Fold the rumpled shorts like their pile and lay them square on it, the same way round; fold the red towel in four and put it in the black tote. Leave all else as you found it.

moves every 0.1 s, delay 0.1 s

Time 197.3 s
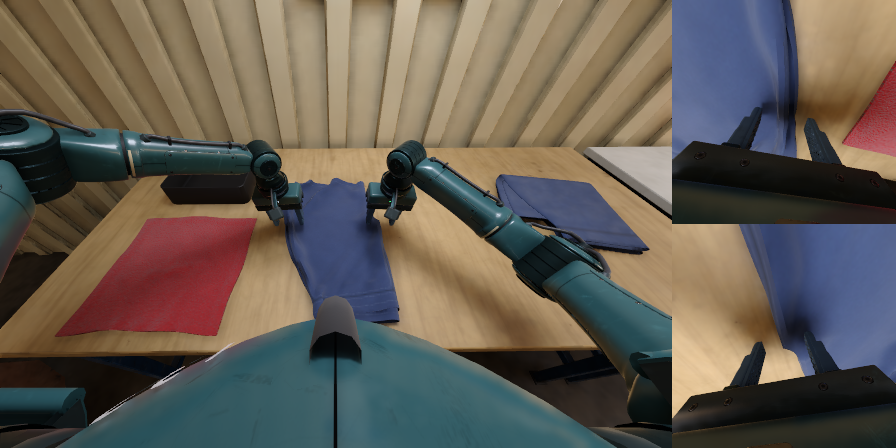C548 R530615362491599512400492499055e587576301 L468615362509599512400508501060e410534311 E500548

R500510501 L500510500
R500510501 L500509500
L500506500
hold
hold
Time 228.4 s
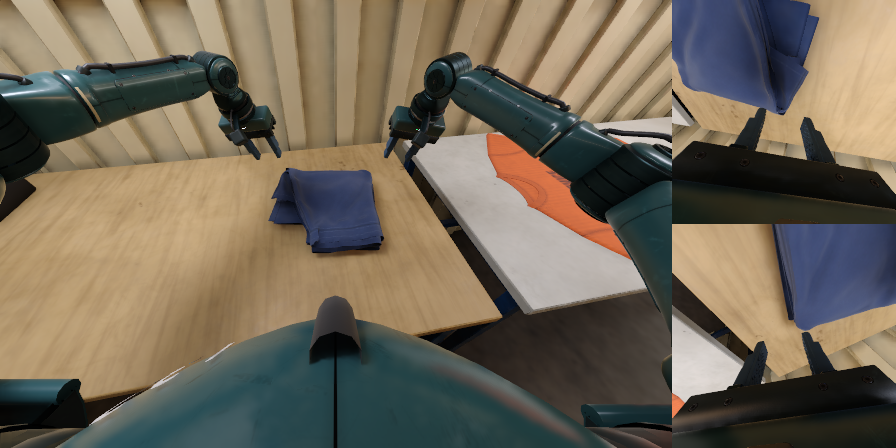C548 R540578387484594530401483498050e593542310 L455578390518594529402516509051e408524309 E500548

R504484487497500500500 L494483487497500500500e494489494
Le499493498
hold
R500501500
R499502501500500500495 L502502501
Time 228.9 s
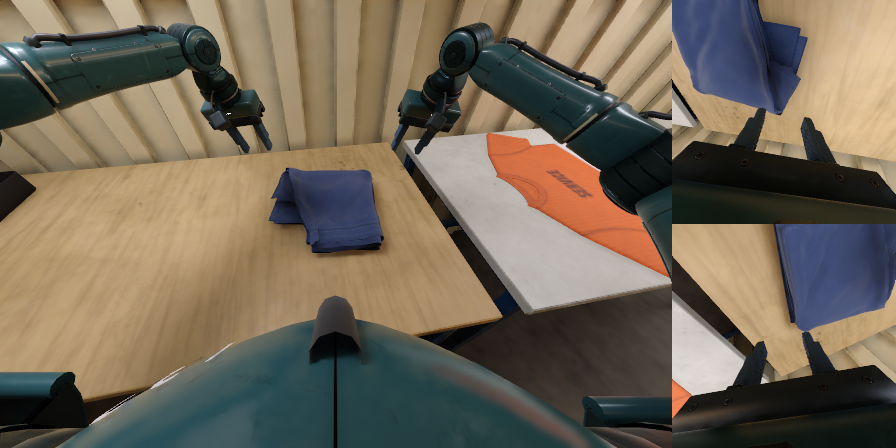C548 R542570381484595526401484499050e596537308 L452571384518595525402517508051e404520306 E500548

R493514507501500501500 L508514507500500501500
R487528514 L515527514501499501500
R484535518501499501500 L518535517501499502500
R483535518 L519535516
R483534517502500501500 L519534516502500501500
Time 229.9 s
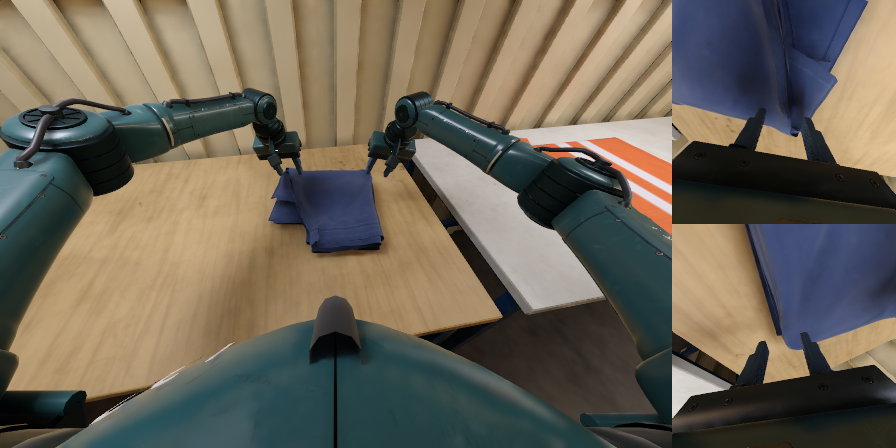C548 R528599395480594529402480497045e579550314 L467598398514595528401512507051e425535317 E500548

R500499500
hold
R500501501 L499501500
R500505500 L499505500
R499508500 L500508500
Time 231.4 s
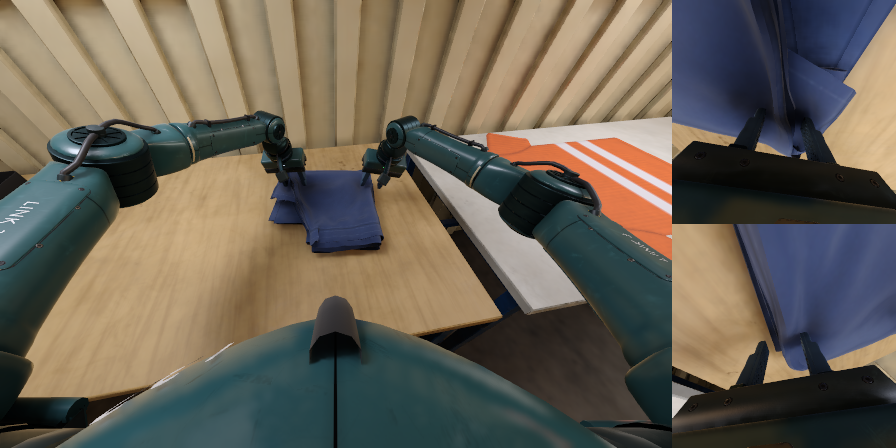C548 R526609396480593530402480497045e576554314 L468608399513595529401511507051e429540317 E500548

hold
R499500500500500500491 L501502500500500499490
R498499500 L503502500
R496499500500500500483 L505502500500500498490
R495499500 L506500500500501497490
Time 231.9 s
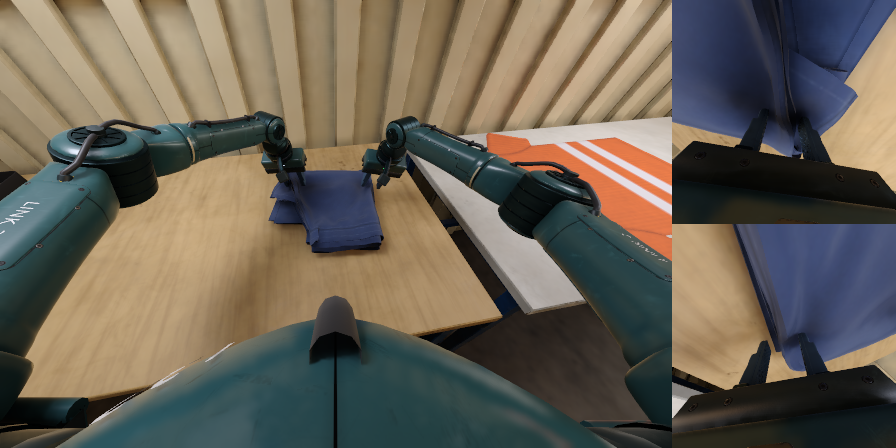C548 R526609396480593530402480497032e575554315 L469609399514595529401512507037e429540317 E500548

R495499500500500500490 L506500499500501497490
R494499500 L506501499500501498490
R495499500500500500491 L506500500500501498490
R495499500 L506500500500501498490
R495500500500500500495 L505500500500500498491
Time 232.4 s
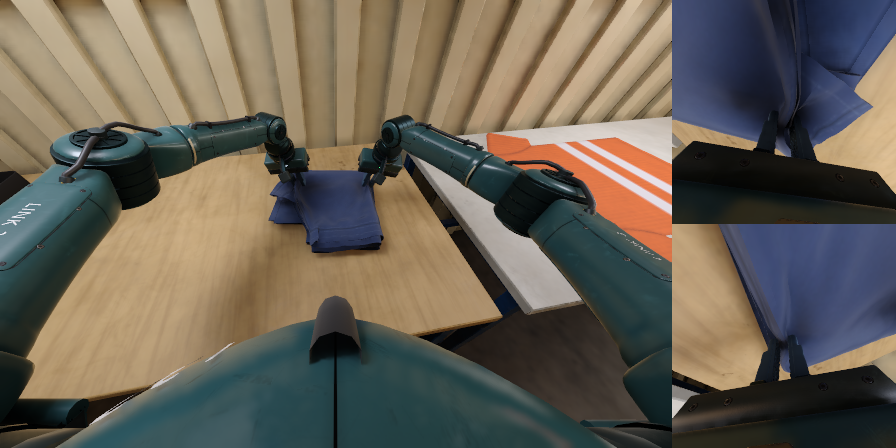C548 R523609396480593530402480497010e574554315 L472608399518594529402516508018e429541317 E500548

R496500500500500500495 L504500500500500499494
R497500501 L503500500500500499495
L503502499
hold
R500501500500500500490
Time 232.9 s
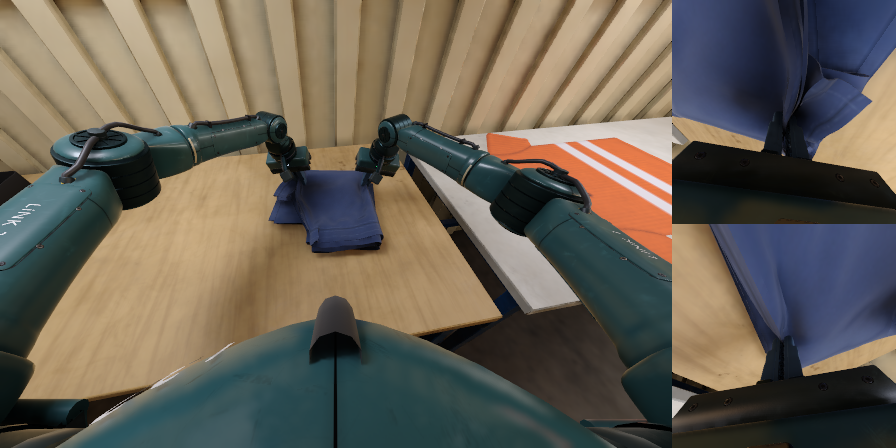C548 R522608396480593530402480497004e572554315 L474608399520593529402519509007e429541317 E500548

hold
R500500500 L501501500
R500494500 L501496500
R500488500 L501490500
R500485501 L500486500
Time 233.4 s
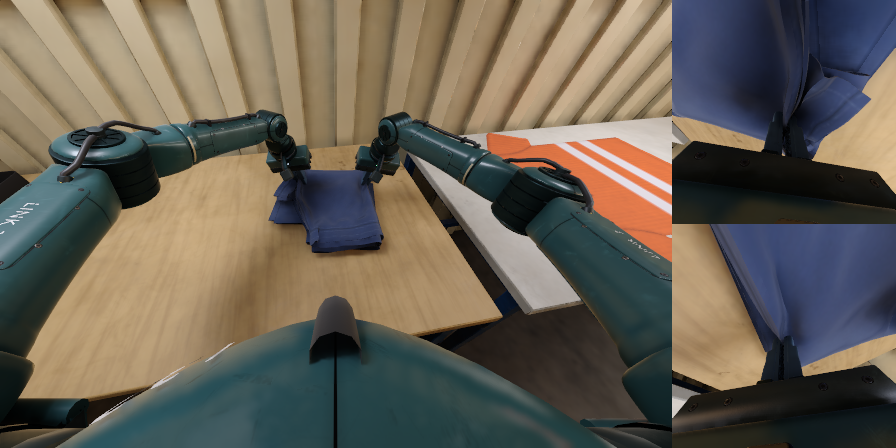C548 R522607396480593530402480497003e573554315 L474606398520593529402519509006e429541317 E500548

R500484501 L499484500500500500490
R500484500 L499484500
R500485500 L500485500
R500491500 L500490501
hold
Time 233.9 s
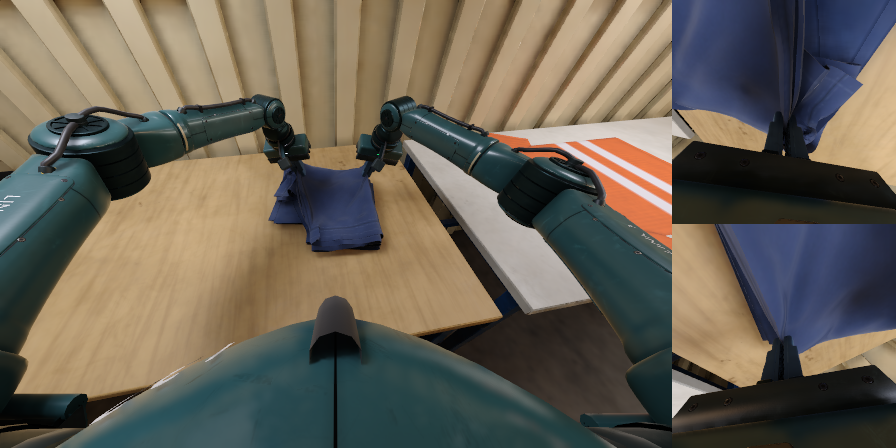C548 R522599396480593530402480497003e574550316 L474598398520594529402519509006e427537317 E500548

hold
hold
hold
R500506500 L500508500
R500512500 L500516500
R500515500 L500520500
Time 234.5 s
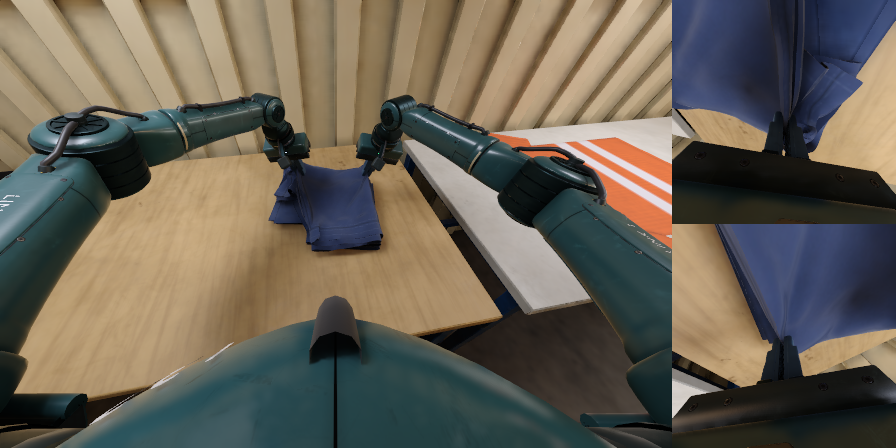C548 R522600396480593530402480497003e573551316 L474600398520594529402518509006e428538317 E500548

R500513500 L500518500500500500513
R500509500 L497512499500500501500
L495505500500500502519
L493501501500499502500
L493500501500499503513
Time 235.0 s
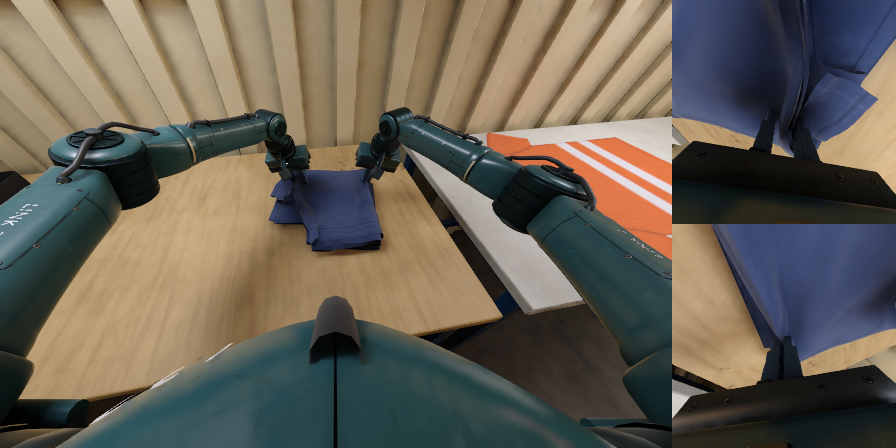C548 R522605396480593530402480497003e573553315 L472607399518594529402517508030e428541317 E500548

L493500500500499504500
L495500500500499504500
L497500500
hold
hold
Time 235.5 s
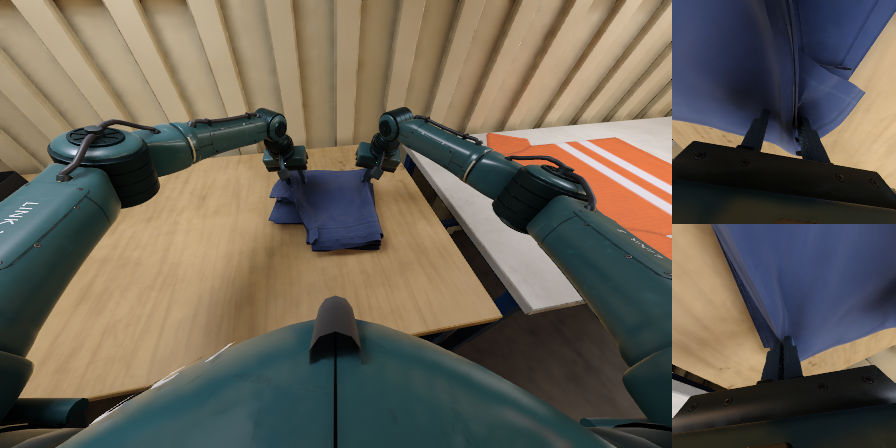C548 R522605396480593530402480497003e573553315 L469607399513595529401512507041e429540317 E500548

hold
L500499500500499504500e507494502
L500499500500498507500
L501498500500497509500
L500498499500497508490
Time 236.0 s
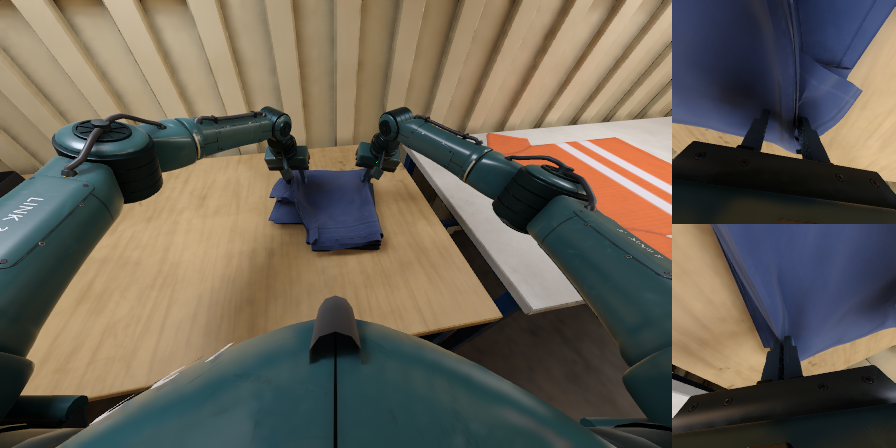C548 R522605396480593530402480497003e573553315 L469607399506595529400505505041e431539318 E500548

L502498500
L504500500500500500490
L505501500500501498490
L506501499500501496490
L506500499500502494490
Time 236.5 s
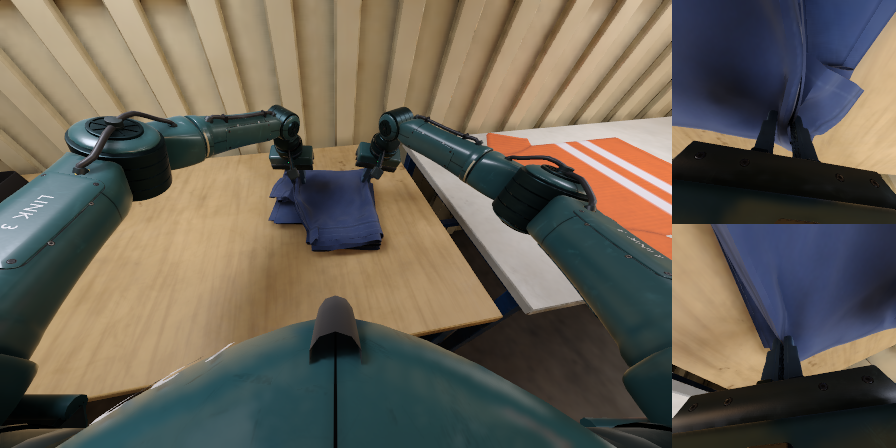C548 R522605396480593530402480497003e573553315 L471606399502596529400501504016e435538318 E500548

L506500500500502493492
L505500500500502493494
L503500500500502494500
L502501500
hold
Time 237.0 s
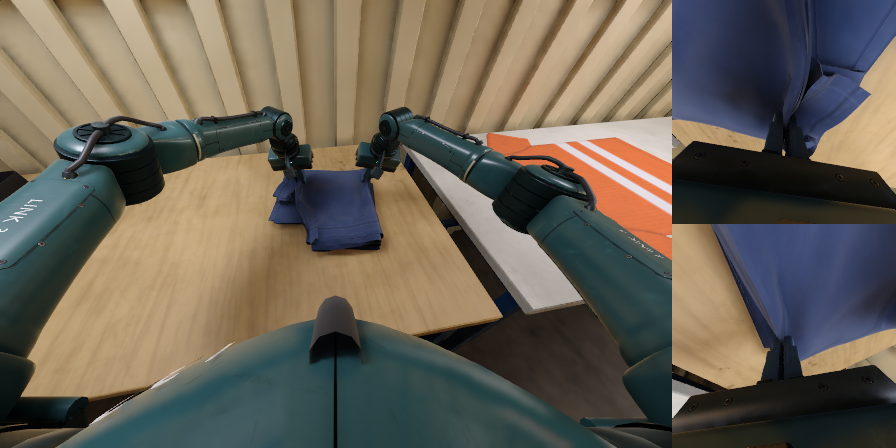C548 R522605396480593530402480497003e573553315 L473606398514595529401512507006e431539318 E500548

L501500500499500499490
hold
hold
R500495500 L501495500
R500491500 L501490500
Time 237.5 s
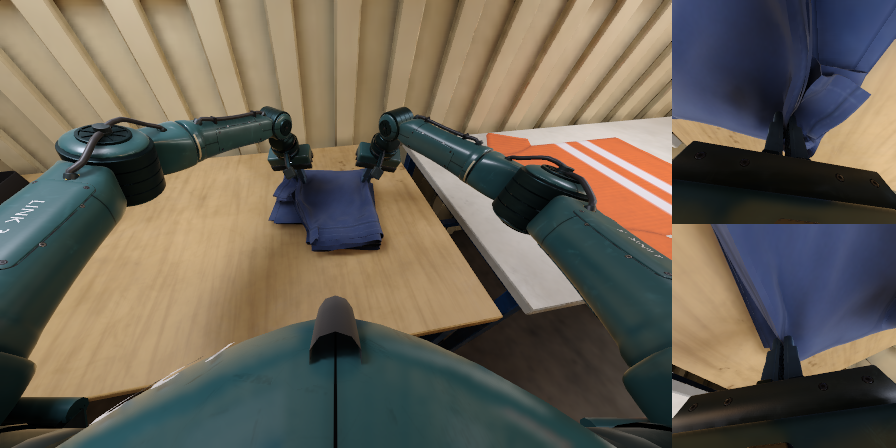C548 R522604396480593530402480497003e573552315 L474605398515595528401513507005e431539318 E500548

R500488500 L500486500
R500489500 L499486500
R500489500e501491502 L499486500
R500490500 L500487500
L500492500
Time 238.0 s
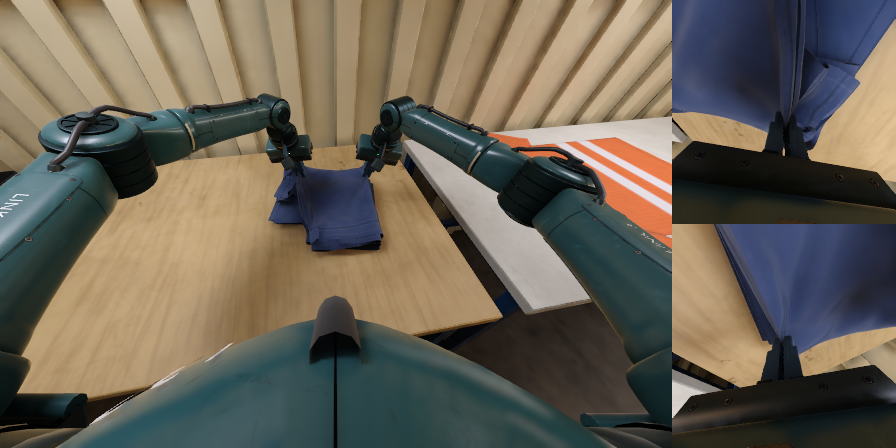C548 R522598396480593530402480497003e574549316 L474598398515595528401514507005e430536318 E500548

R500498500
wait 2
R500500500
R500501500
R500505500 L500506501501501498500
R501509500 L500513500501501497500
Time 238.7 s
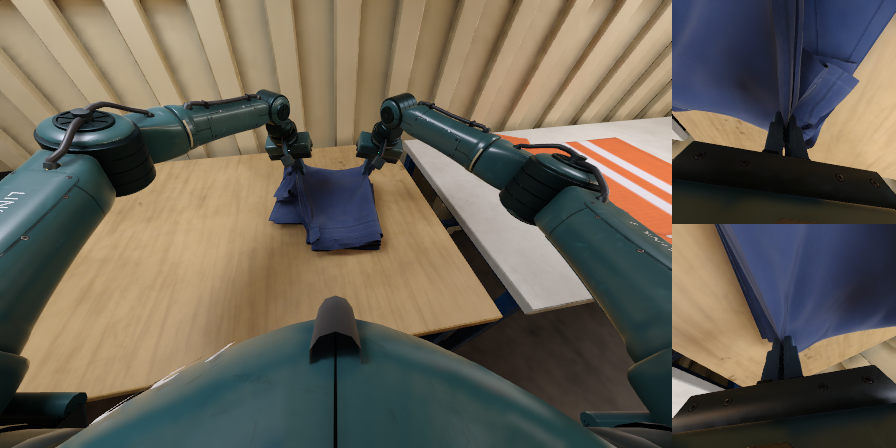C548 R522598396480593530402480497003e574549316 L474598398515595529401514507005e430536318 E500548

R500512500 L499516500500501496500
R500512500 L500516500500502495500e497509500
R500512500 L501516500500502495500
R500511500 L500515499500501495510
R500507500 L499511499500502494509
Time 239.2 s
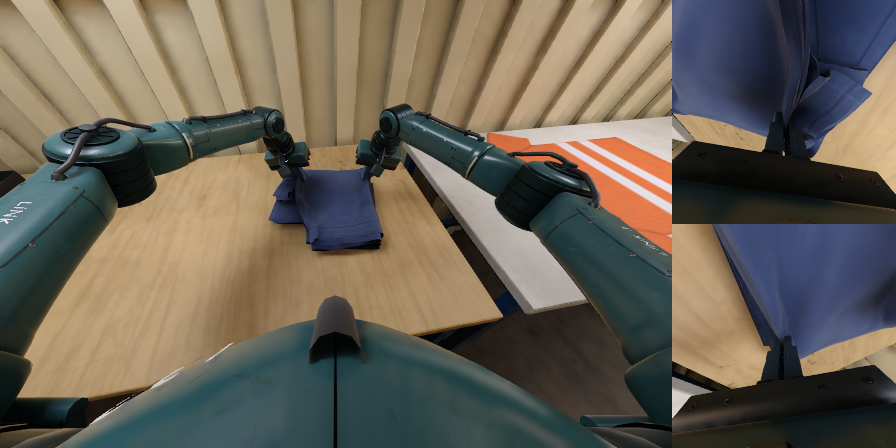C548 R522604396480593530402480497003e573551316 L474605399523593529403521510007e428540317 E500548

L496506500500502494512
L495502501500501496500
L495501501500500499516
L494502501500500502500
L493503500500499504512
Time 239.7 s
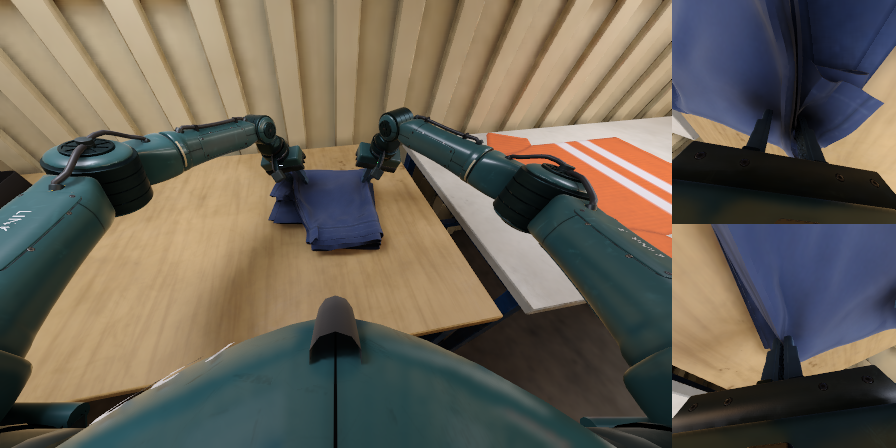C548 R522605396480593530402480497003e573552316 L472607399530591529405528512034e425543316 E500548

L492503500499498505500
L492504500499498505512
L493504501500499504500
L491505501500499504511
L491505500499499504500
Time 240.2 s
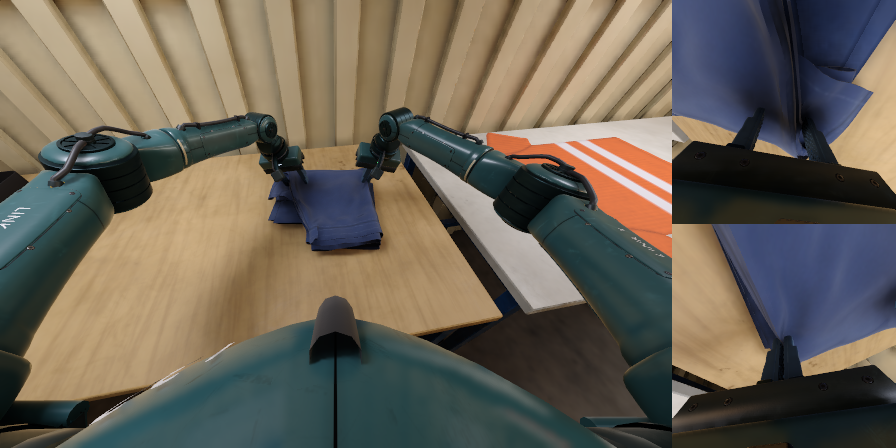C548 R522605396480593530402480497003e573552316 L469607399523593529403521510058e425542317 E500548

L492505500499498504500
L493502499499497509500
L495499499499496514500
L499497499500496514500
L500496500501496511500
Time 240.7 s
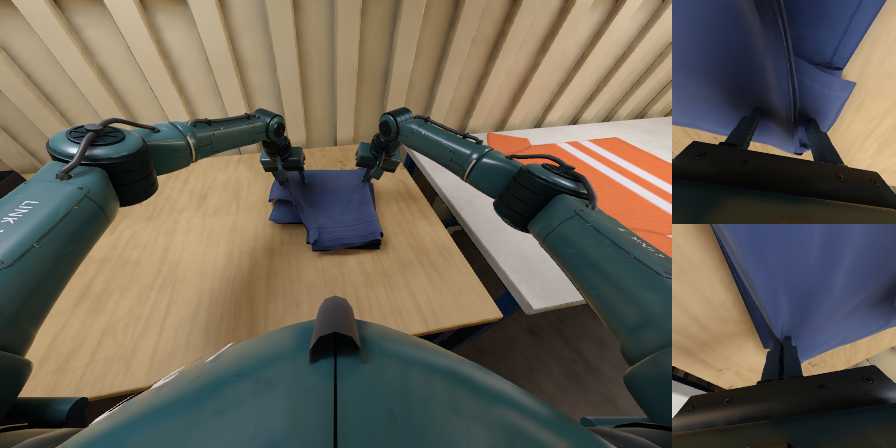C548 R522605396480593530402480497003e573552315 L467607399507596529400505505064e429540317 E500548

L499497499501497509500
L500497499500498508500
L500498500500498505500
L500499500500499502500
hold
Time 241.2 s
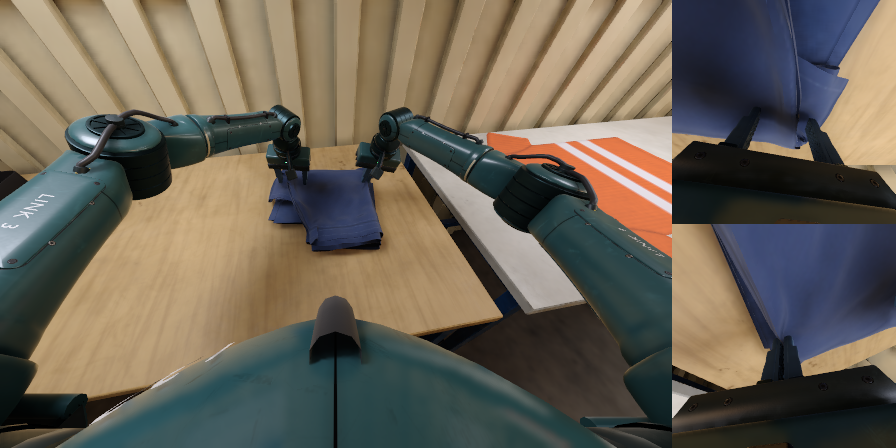C548 R522605396480593530402480497003e573552315 L466606398492595529400492500064e435537318 E500548

hold
Re500500499 L500496500500501498496e498494500
L500492501500501497484
L496493501
L493499500
L495503500
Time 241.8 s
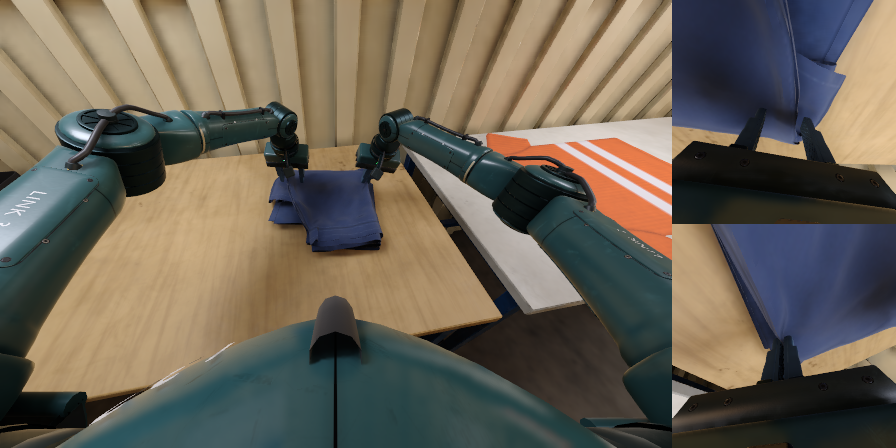C548 R522605396480593530402480497003e573553315 L466604399495595530400494501048e433536318 E500548

L498506500500500501500
L500508500500500502500
L500508500500499502500
hold
L500502500500500501500
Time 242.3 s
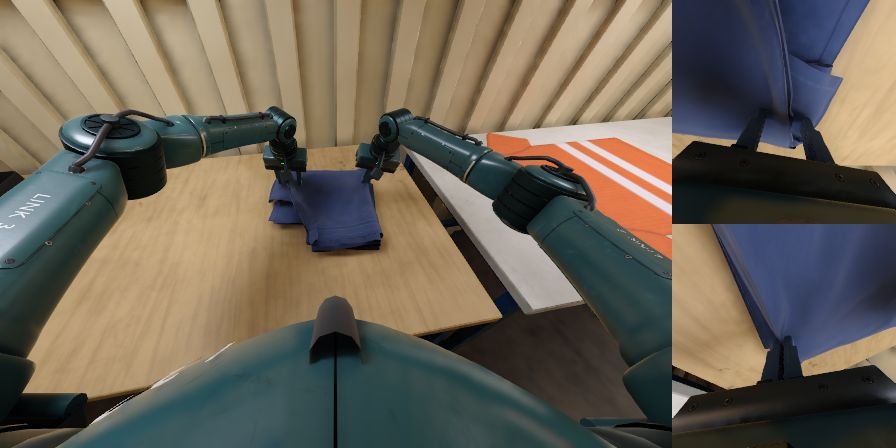C548 R522605396480593530402480497003e573553315 L464607399493595529400492501048e434537318 E500548

hold
hold
hold
L503500500500500501490
L505500500500499502480
L506500500500499503500
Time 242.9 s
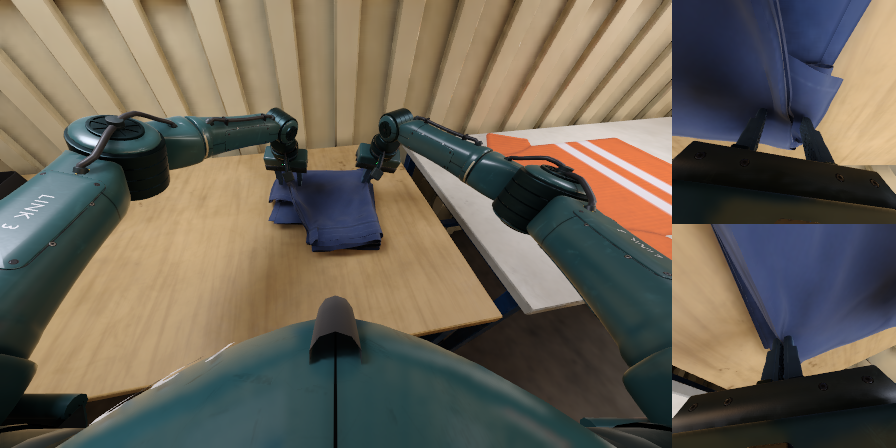C548 R522605396480593530402480497003e573553315 L465607399492595529400491501044e435538318 E500548

L505500500501499504500
L503500500501499503500
hold
hold
hold
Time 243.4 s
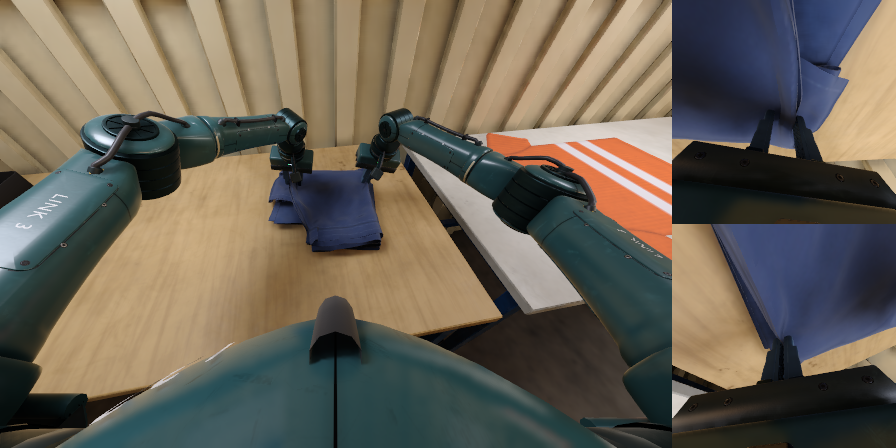C548 R522605396480593530402480497003e573553315 L467607399487594530401487499028e438538319 E500548

hold
hold
L501501499
hold
L500501500
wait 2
L503500500500500501490
L505499500500500502490
